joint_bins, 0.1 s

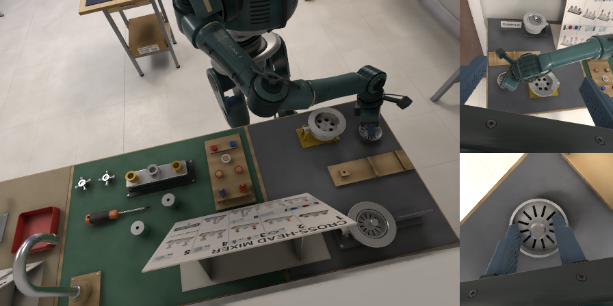R joints 78 1 -99 75 -117 63 46, 505 111 40, 32 20 -93, 59 -81 3, 38. L joints 88 62 -33 140 -84 85 43, 342 147 434, 64 -51 -58, -62 -78 1, 110. Torso joints 443. Base. Camera 663 -465 763, -44 18 -88, 55 83 -11

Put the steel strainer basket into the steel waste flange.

128 128 128 128 128 128 128 26 128 128 128 128 128 128 128 255 128 128 128 128
